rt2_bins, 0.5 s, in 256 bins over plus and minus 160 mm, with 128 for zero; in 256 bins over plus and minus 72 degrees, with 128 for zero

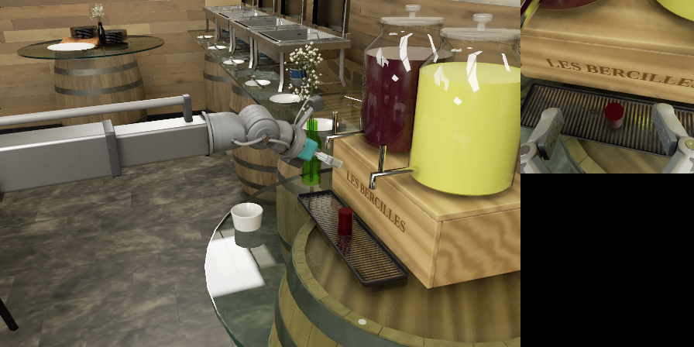R 990 119 192, 84 19 -51, 23 -97 0, 70. Camera 622 -752 574, 22 89 -40, 97 -25 -3

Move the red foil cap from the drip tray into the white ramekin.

0 128 128 88 128 128 128 1
